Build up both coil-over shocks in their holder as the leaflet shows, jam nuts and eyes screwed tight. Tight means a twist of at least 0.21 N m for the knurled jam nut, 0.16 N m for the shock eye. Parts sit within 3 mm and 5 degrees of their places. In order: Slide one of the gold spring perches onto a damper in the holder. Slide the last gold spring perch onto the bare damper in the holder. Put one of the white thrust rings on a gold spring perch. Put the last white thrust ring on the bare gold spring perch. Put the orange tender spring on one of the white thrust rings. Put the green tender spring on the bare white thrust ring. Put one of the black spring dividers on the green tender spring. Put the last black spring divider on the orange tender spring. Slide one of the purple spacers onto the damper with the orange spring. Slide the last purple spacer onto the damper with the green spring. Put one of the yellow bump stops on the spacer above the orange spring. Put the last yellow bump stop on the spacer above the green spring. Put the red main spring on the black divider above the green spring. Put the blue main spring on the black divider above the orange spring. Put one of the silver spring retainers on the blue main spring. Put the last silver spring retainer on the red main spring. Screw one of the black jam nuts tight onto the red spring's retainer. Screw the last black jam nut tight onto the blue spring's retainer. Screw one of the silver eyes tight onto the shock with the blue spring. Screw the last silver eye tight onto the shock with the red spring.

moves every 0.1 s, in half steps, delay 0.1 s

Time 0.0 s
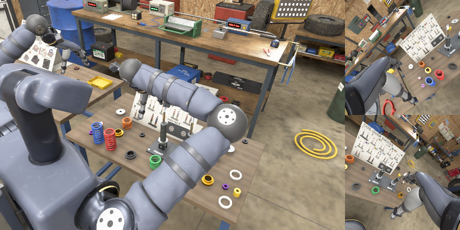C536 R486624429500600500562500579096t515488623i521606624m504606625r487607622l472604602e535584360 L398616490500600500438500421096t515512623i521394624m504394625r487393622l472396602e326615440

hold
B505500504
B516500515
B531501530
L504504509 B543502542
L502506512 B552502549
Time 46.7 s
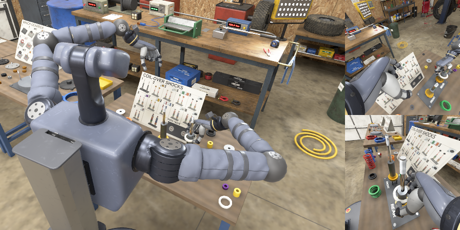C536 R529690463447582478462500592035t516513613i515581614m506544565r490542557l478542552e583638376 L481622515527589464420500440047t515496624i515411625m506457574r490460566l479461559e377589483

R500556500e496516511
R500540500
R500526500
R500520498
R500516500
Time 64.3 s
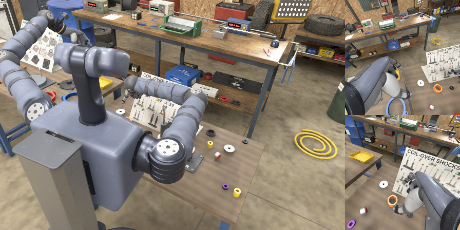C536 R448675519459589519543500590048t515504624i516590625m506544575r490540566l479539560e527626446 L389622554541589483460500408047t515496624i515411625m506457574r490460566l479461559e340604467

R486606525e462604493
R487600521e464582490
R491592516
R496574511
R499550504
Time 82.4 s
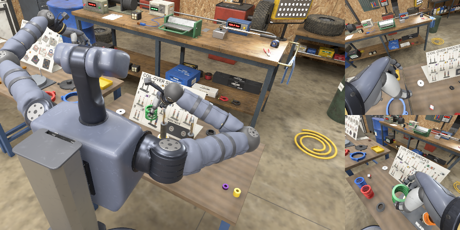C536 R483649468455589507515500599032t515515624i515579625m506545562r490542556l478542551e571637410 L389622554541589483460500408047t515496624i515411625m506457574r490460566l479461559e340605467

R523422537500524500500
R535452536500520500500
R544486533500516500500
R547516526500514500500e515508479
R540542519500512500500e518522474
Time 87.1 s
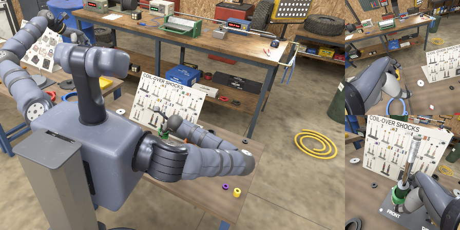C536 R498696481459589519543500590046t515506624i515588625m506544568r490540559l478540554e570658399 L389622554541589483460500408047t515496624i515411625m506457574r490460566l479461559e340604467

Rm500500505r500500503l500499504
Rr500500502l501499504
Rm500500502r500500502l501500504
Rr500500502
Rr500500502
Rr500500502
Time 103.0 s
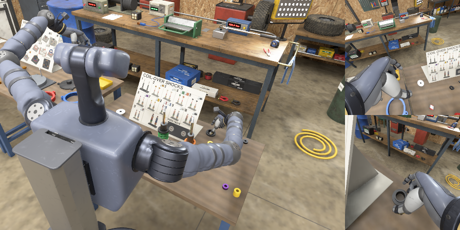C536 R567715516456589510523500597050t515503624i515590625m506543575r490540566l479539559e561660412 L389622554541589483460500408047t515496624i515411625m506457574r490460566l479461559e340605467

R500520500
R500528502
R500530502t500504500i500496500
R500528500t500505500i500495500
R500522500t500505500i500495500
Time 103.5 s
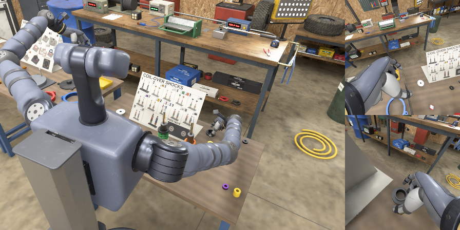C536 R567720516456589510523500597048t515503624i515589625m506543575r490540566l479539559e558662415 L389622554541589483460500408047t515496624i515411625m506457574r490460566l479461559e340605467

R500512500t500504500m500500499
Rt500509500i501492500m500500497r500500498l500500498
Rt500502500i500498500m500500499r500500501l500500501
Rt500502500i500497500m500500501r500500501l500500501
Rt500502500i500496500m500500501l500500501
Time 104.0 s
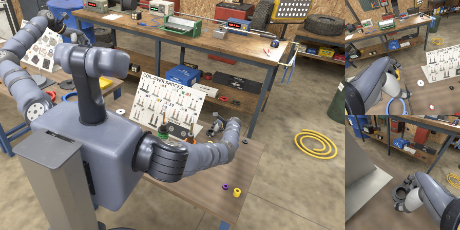C536 R567723517456589510523500597036t515512624i515582625m506543573r490540565l479539559e557663416 L389622554541589483460500408047t515496624i515411625m506457574r490460566l479461559e340605467

Rt500508499i501490499m500500498r500500498l500500498
Rt500514498i501486498m500500497r500500497l501500497
Rt501514499m500500497r500500497
Rt501516498i501485498m500500497r500500497l501501497
Rm500500497r500500497
Rm500500497r500500497l500500498
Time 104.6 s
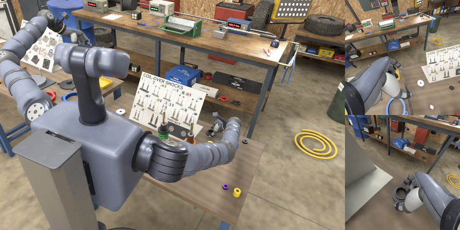C536 R567723516456589510523500597034t515513624i515579625m506543570r490540562l479539556e557663416 L389622554541589483460500408047t515496624i515411625m506457574r490460566l479461559e340605467

Rm500500497r500500497l500500498
R500498500
R502488498m500500497r500501497l500501498
R501472496
R500450486
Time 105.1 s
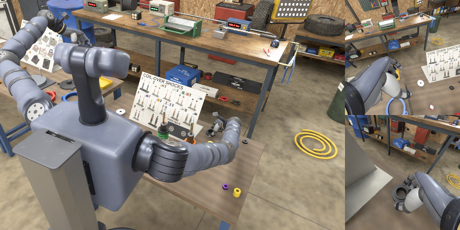C536 R567722516456589510523500597034t515513624i515579625m506544566r490541558l479540553e557663415 L389622554541589483460500408047t515496624i515411625m506457574r490460566l479461559e340605467

R495428474m500501498r500501499l500501499e552478448
R491414463e558468437
R488406455
R485402452m500501500r499501499
R483402452
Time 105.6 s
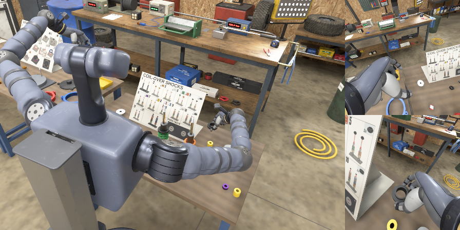C536 R565703509456589511523500597034t515513624i515579625m506545563r490542556l478542551e570657401 L389622554541589483460500408047t515496624i515411625m506457574r490460566l479461559e341605467

R481404451
R479406449
R474408446
R470410444e522460453
R468412445e519458458
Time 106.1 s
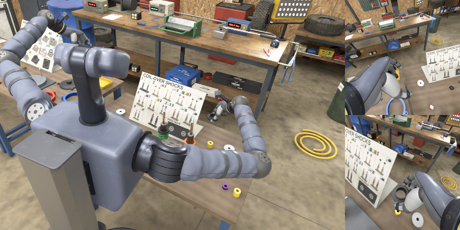C536 R559677495456589511523500597035t515513624i515579625m506545563r490542556l478542551e579647386 L389622554541589483460500408047t515496624i515411625m506457574r490460566l479461559e341605467

R463414444
R457418441
R451424440
R442432439
R434444439
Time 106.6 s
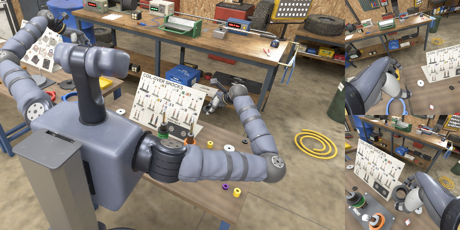C536 R548655478456589511523500597035t515513624i515579625m506545563r490542556l478542551e583637375 L389622554541589483460500408047t515496624i515411625m506457574r490460566l479461559e340604467

R431468443
R437488452
R456502467
R474510480
R488508492
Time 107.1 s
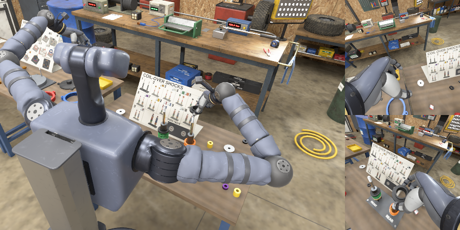C536 R532648464456589511523500597035t515513624i515579625m506545563r490542556l478542551e584634369 L389622554541589483460500408047t515496624i515411625m506457574r490460566l479461559e340604467

hold
R500500500
hold
hold
R500512500
R500526498
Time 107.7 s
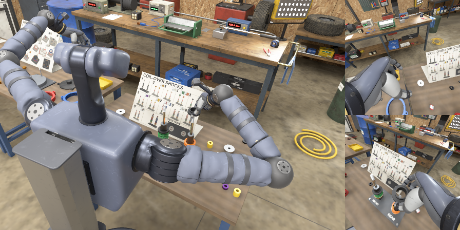C536 R530649463456589510523500597035t515513624i515579625m506545563r490542556l478542551e584634368 L389622554541589483460500408047t515496624i515411625m506457574r490460566l479461559e340604467

R500550498
R500570500
R500580500
R500582498e497514482
R500574498e498510486
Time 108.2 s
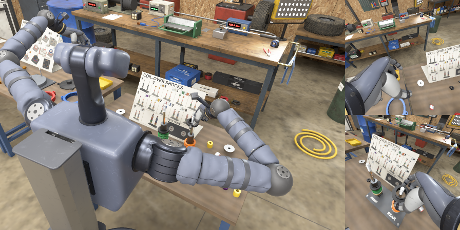C536 R530666463456589510523500597035t515513624i515579625m506545563r490542556l478542551e583638364 L389622554541589483460500408047t515496624i515411625m506457574r490460566l479461559e340604467

R500560500
R500542500
R500526500
R500524500
R500532500
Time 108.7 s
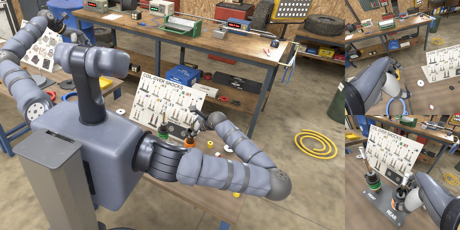C536 R530679463456589510523500597035t515513624i515579625m506545563r490542556l478542551e582641362 L389622554541589483460500408047t515496624i515411625m506457574r490460566l479461559e340604467

R500542498
R500544500
R500536500
R500524500
R500516500
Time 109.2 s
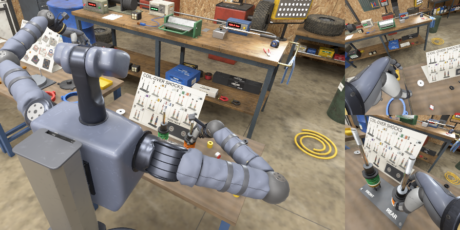C536 R530690463456589510523500597035t515513624i515579625m506545563r490542556l478542551e582644362 L389622554541589483460500408047t515496624i515411625m506457574r490460566l479461559e340604467

R500514500
R500508500
hold
Rt500515498r500501500
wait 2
Rt500508499i501492499
Rt501500500i500499500r500499500
Rt500499500i500502500
Rt500498500i500503500
Rt500497500i500504500
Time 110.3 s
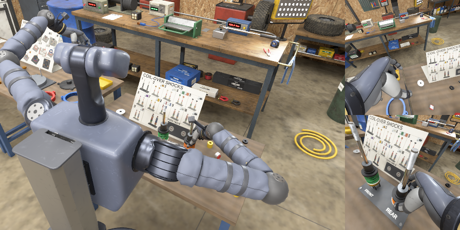C536 R530692463456589510523500597038t516511624i515581625m506545563r490542556l478542551e581645362 L389622554541589483460500408047t515496624i515411625m506457574r490460566l479461559e340604467

Rt500493500i500507500m500499503r500499502l500499501
Ri500507500m500499506r500497503l500498504
Rm500500506r500499506l500499503
Rm500500506r500500504l501499506
Rm500499505r500499503
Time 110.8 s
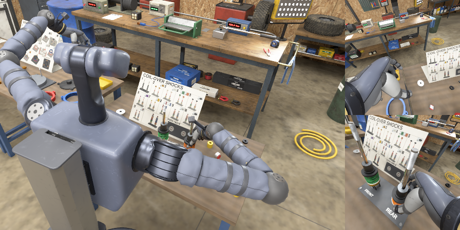C536 R530692463456589510523500597048t516504624i515590625m506545569r490540561l478540555e581645362 L389622554541589483460500408047t515496624i515411625m506457574r490460566l479461559e340604467

Rm500499504r500500502l501499503
Rr500500502
Rm500500502r500500502l500500501
Rm500500502r500500502
hold
R504502499
R511506496
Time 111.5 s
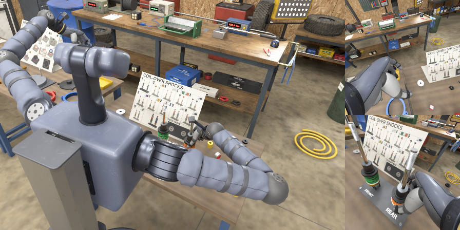C536 R530692463456589510523500597048t515504624i515590625m506543575r490540565l478539560e581645362 L389622554541589483460500408047t515496624i515411625m506457574r490460566l479461559e340604467

R523510492500496500500
R532514488500488498500m500500499
R542518482500476498500
R550520475500464498500
R553520468500454498500t499510500i500491500
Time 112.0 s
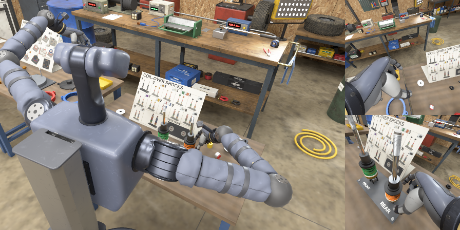C536 R539696459455589504510501600048t515504624i515590625m506543574r490540565l478539560e582642358 L389622554541589483460500408047t515496624i515411625m506457574r490460566l479461559e340604467

R550516463500448498500t499513500i500487500
R544514460502444500500t500512500i500488500
R537512459502442500500t500504500i500496500
R533512459502444498500t500499500i500498500
R531512460502444498500t500499500i500497500
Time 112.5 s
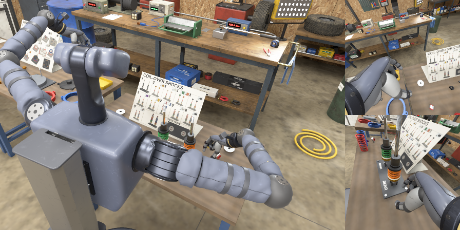C536 R551700448460590483461500592029t515516624i515577625m506543574r490540565l478539560e582642357 L389622554541589483460500408047t515496624i515411625m506457574r490460566l479461559e340604467

R531514458502444498500t501506499i501491499m500500498r500501499l501500499
R531514458502444498500t500502500i500498500m500501500r500500501l501500500
R533518458500444498500t500501500i500503500m500500501r500500501e500510533
R535520457500444498500e500508533
R537522457502444498500e499508531
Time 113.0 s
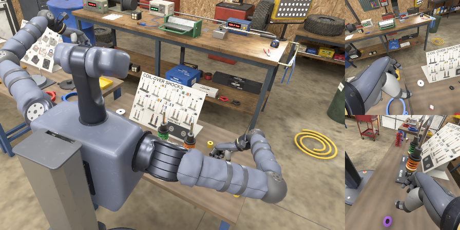C536 R562705434477591466416499555027t515518624i515575625m506543574r490540566l479539560e581646365 L389622554541589483460500408047t515496624i515411625m506457574r490460566l479461559e340605467

R539528456502444498500
R535532459502452498500
R530534464500462498500
R522532476500472498500
R512526488500482498500
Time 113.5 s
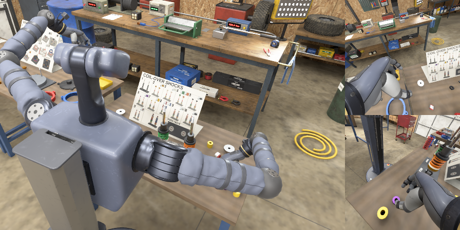C536 R571712425492592462402499519027t515518624i515576625m506543575r490540566l479539560e581649369 L389622554541589483460500408047t515496624i515411625m506457574r490460566l479461559e340605467

R505516495
R502506498
R500500498500498500500
hold
hold
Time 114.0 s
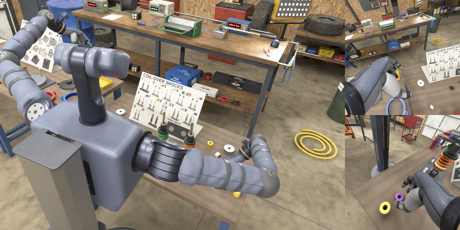C536 R572715423494592461401500513027t515518624i515576625m506543575r490540566l479539560e580650371 L389622554541589483460500408047t515496624i515411625m506457574r490460566l479461559e340605467

hold
R500510500
R500520500
R500528500
R500530500t500504500i500497500
R500528500i500496500
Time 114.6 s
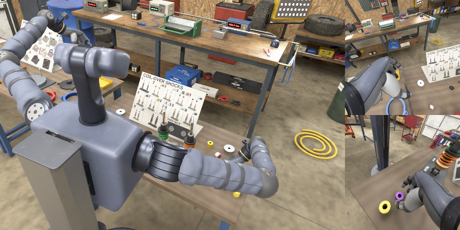C536 R572719424494592461401499513027t515518624i515576625m506543575r490540566l479539560e579652372 L389622554541589483460500408047t515496624i515411625m506457574r490460566l479461559e340605467

R500524500502500498500t500504500i500496500
Rt500499500i500500501
Rt500504500i500496500m500500499r500500499l500500499
R500500500t501509498i501491498m500500497r500500497l500500498
Rt501515497i502486496m500500497l500500497
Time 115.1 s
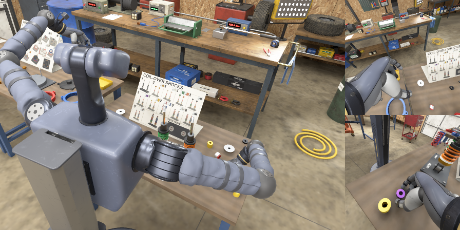C536 R572724424495592462401500513019t515523624i515570625m506543574r490540565l479539559e579654373 L389622554541589483460500408047t515496624i515411625m506457574r490460566l479461559e340605467

Rt500513497i501488497m500500497r500500497l501500497
Rt500510498m500500497r500500497
Rt501510498m500500497r500500497l501501498
Rt501511498i501489498m500500497r500500497l500500498
Rm500500497l500500498
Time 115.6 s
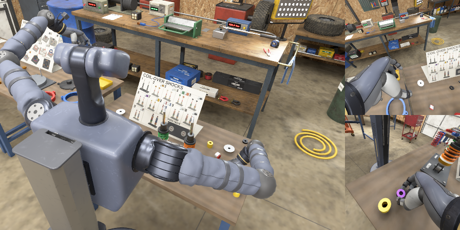C536 R572724424495592462401500513012t515528623i516566624m507543569r490540561l479539555e579654373 L389622554541589483460500408047t515496624i515411625m506457574r490460566l479461559e340605467

Rt502512497i502488497m500500497r500501497l500500498
hold
Rm500500497l500501498
R500496500
R500484498m500501498r499501499l500501499
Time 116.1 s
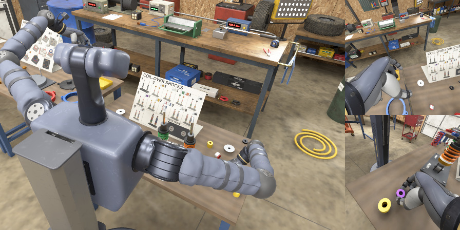C536 R572724424495592462401500513011t516528624i516565625m507543565r490541557l479540552e579654373 L389622554541589483460500408047t515496624i515411625m506457574r490460566l479461559e340605467

R498462500
R493438505500502500500
R486420513m500501500r500502499l500501499
R480408516498504500500
R476404523498506500500e508470499
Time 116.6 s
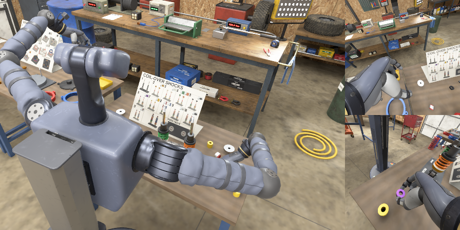C536 R571711425495592462401501514012t516528624i516565625m507545563r490542556l478541551e580649370 L389622554541589483460500408047t515496624i515411625m506457574r490460566l479461559e340605467

R472404525500506500500e507472505
R466406528500508502500e506476511
R463408533498508502500e503480518
R462410535498508500500
R460412538500508500500
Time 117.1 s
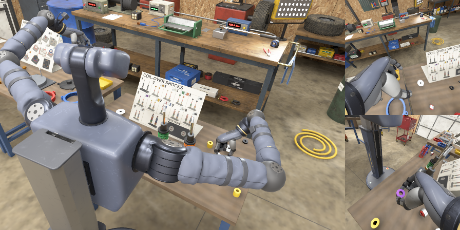C536 R562685432492592462402500520012t516528624i516565625m507545563r490543556l478542550e582642372 L389622554541589483460500408047t515496624i515411625m506457574r490460566l479461559e340605467

R456414540500508502500
R453416543500508502500
R452422547500508500500
R448426550500508500500
R445432555500508500500e488478559
